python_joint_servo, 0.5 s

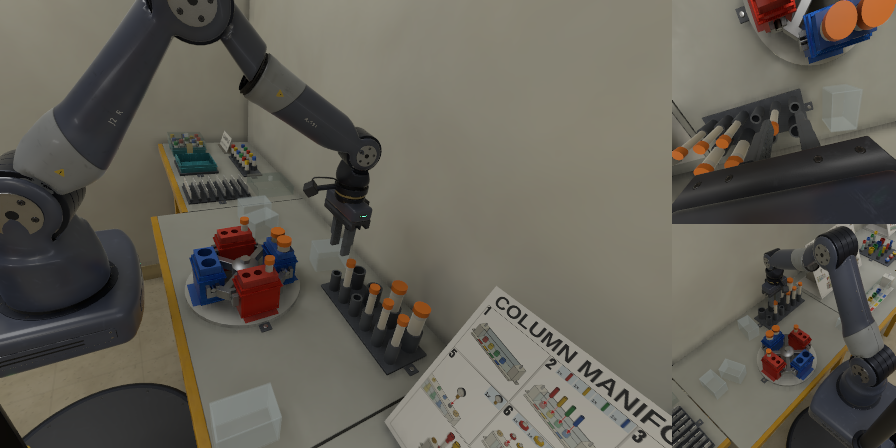R joints 11 45 74 1 61 -11, 566 -94 958, 0 1 -100, 0 100 1, 33. Torso joints 540. Base. Camera 195 -583 1363, 50 70 -50, 85 -50 15
arm.servo_j([0.189, 0.787, 1.296, 0.010, 1.061, -0.190])
arm.gripper.move(0.033)
torso.move(0.540)
base.move(0.000, 0.000, 0.000)

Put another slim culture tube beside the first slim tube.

arm.servo_j([0.228, 0.861, 1.195, 0.004, 1.087, -0.226])
